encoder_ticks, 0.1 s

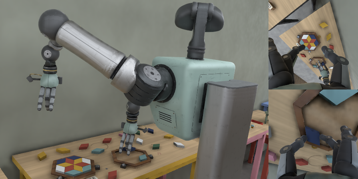R joints 86 25 -112 99 -67 -7 43, 484 -112 37, 1 0 -100, -51 86 -1, 34, tips 0 -27 145, 23 81 144, 0 25 146, -23 78 145. L joints 128 38 -132 88 -74 30 -80, 582 319 303, 0 0 -100, 83 -55 0, 47, tips 0 34 145, 23 -103 129, 0 -31 147, -23 -103 129. Torso joints 839. Base. Camera -505 818 646, 72 -67 -20, -67 -74 10
3031,2334,772,3176,1285,1963,2535,34,0,-27,145,23,81,144,0,25,146,-23,78,145,3505,2477,544,3052,1202,2386,1139,47,0,34,145,23,-103,129,0,-31,147,-23,-103,129,839,0,0,2048

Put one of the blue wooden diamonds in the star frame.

3031,2335,772,3173,1286,1964,2533,19,0,-21,143,23,81,144,0,17,144,-23,78,145,3505,2477,544,3052,1202,2386,1139,47,0,33,145,23,-103,129,0,-31,147,-23,-103,129,839,0,0,2048
